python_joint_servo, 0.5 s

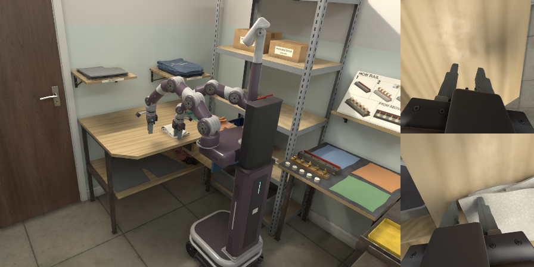R joints -34 55 12 71 -8 36 -50, 506 87 820, 14 -1 -99, 99 0 14, 36. L joints 10 46 9 77 2 42 -124, 564 277 889, 10 0 -100, -92 38 -9, 33. Torso joints 675. Base. Camera -1019 1168 1744, 69 -58 -43, -62 -78 6
right.servo_j([-0.590, 0.953, 0.217, 1.236, -0.139, 0.627, -0.871])
right.gripper.move(0.036)
left.servo_j([0.180, 0.803, 0.157, 1.352, 0.029, 0.730, -2.159])
left.gripper.move(0.033)
torso.move(0.675)
base.move(0.000, 0.000, 0.000)

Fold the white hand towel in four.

right.servo_j([-0.580, 0.980, 0.197, 1.205, -0.098, 0.674, -0.916])
right.gripper.move(0.033)
left.servo_j([0.180, 0.804, 0.157, 1.351, 0.030, 0.731, -2.159])
